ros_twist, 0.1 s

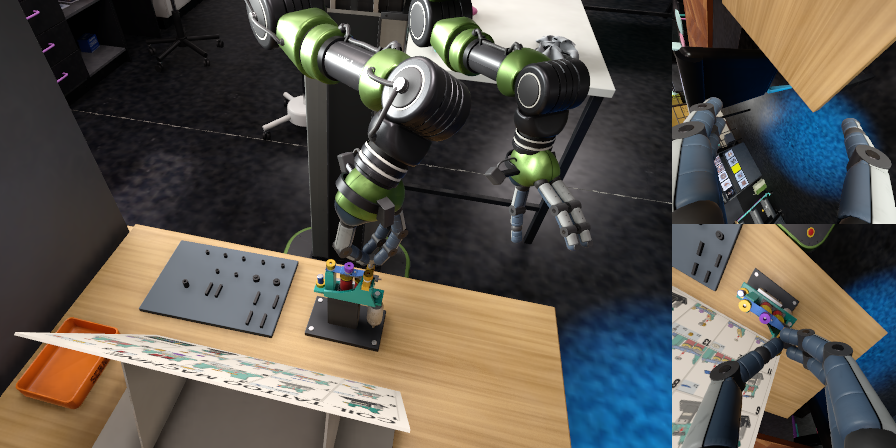R 546 134 1054, -3 6 -100, -62 78 6, 0, tips 0 -9 145, 12 4 145, -12 9 146. L 413 404 1009, 61 33 -72, -63 -34 -70, 126, tips 0 75 145, 12 -74 147, -12 -74 147. Base. Camera 952 165 1533, -68 -13 -72, -20 98 1

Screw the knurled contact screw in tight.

right_twist: {linear: {x: -0.006, y: -0.004, z: 0.000}, angular: {x: 0.03, y: 0.01, z: -0.63}}
right_gripper: {position: 0.000}
right_thumb: {thumb_x: 0.000, thumb_y: -0.043, thumb_z: 0.016}
right_index: {index_x: 0.000, index_y: 0.023, index_z: -0.001}
right_middle: {middle_x: 0.000, middle_y: 0.026, middle_z: 0.009}
left_twist: {linear: {x: 0.000, y: 0.000, z: 0.000}, angular: {x: 0.00, y: 0.00, z: 0.00}}
left_gripper: {position: 0.126}
left_thumb: {thumb_x: 0.000, thumb_y: 0.000, thumb_z: 0.000}
left_index: {index_x: 0.000, index_y: 0.000, index_z: 0.000}
left_middle: {middle_x: 0.000, middle_y: 0.000, middle_z: 0.000}
cmd_vel: {linear: {x: 0.000, y: 0.000}, angular: {z: 0.00}}
